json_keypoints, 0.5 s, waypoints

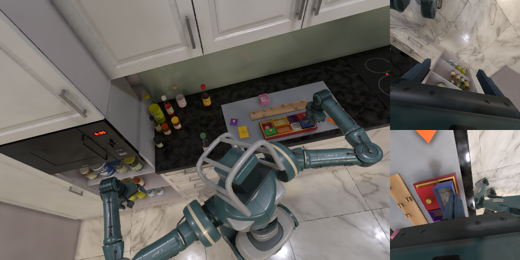R 137 -567 89, 0 1 -100, -89 45 1, 2. L 336 421 204, 0 0 -100, 0 100 0, 110. Base. Camera -152 150 1118, 55 -16 -82, -55 -81 -21
{"right": {"points": [137.7, -567.4, 208.6, 147.0, -571.4, 88.6, 127.8, -561.7, 88.7]}, "left": {"points": [336.0, 420.8, 324.4, 336.0, 485.8, 204.4, 336.0, 355.8, 204.4]}, "base": [0.0, 0.0, 0.000]}

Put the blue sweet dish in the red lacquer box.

{"right": {"points": [137.2, -567.2, 200.1, 146.1, -570.9, 80.1, 128.3, -562.0, 80.1]}, "left": {"points": [336.0, 420.8, 324.5, 336.0, 485.8, 204.5, 336.0, 355.8, 204.6]}, "base": [-0.1, -0.1, 0.000]}
